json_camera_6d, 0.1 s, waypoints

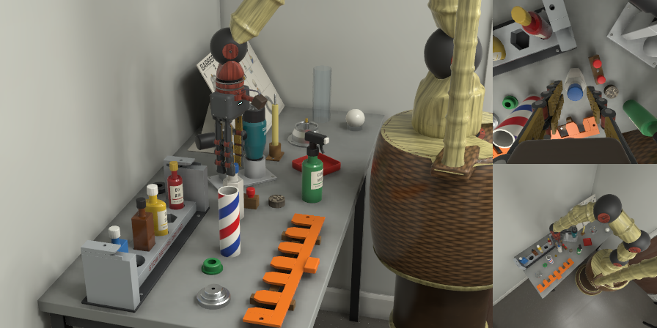R -33 -5 1738, 2 91 42, 53 -37 77, 43. Camera 874, -2 -91 -42
{"arm": {"position": [-0.033, -0.005, 1.738], "rotation": [-0.848, -0.206, 0.488, 0.529, -0.366, 0.765], "gripper": 0.043}}

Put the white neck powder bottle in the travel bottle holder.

{"arm": {"position": [-0.032, -0.002, 1.740], "rotation": [-0.849, -0.213, 0.484, 0.529, -0.369, 0.764], "gripper": 0.041}}
